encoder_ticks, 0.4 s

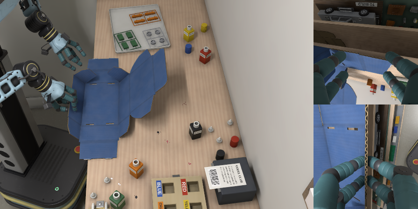R joints 16 37 -83 115 -11 -65 -112, 304 -42 865, 51 21 -84, -77 -32 -55, 0, tips 19 -6 130, 19 7 130, -19 6 131, -19 -6 131. L joints -54 31 -29 122 -55 -41 7, 212 185 859, 66 1 -75, -27 94 -23, 59, tips 19 38 131, 19 -38 131, -19 -38 131, -19 38 131. Torso joints 863. Base. Camera 869 -771 1903, -20 61 -77, 95 31 0
2227,2471,1099,3359,1922,1309,774,0,19,-6,130,19,7,130,-19,6,131,-19,-6,131,1429,2404,1718,3434,1418,1585,2123,59,19,38,131,19,-38,131,-19,-38,131,-19,38,131,863,0,0,2048

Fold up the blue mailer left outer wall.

2227,2472,1099,3360,1922,1310,774,0,19,15,119,19,-25,106,-19,-29,106,-19,28,106,1434,2269,1670,3258,995,1451,2339,60,19,38,131,19,-38,131,-19,-38,131,-19,38,131,863,0,0,2048
